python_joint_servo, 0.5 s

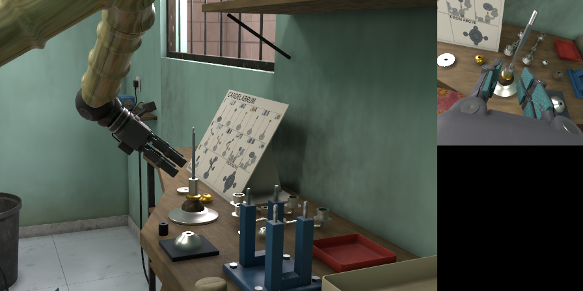R joints 123 11 57 120 -119 -77 -54, 705 68 961, 75 -16 -64, -21 -98 0, 41. Torso joints 560. Camera 282 -1122 1259, 41 89 -20, 91 -41 1
arm.servo_j([2.155, 0.199, 1.001, 2.089, -2.075, -1.350, -0.944])
arm.gripper.move(0.041)
torso.move(0.560)

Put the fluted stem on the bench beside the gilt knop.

arm.servo_j([2.148, 0.200, 0.992, 2.081, -2.081, -1.347, -0.947])
arm.gripper.move(0.040)
torso.move(0.561)
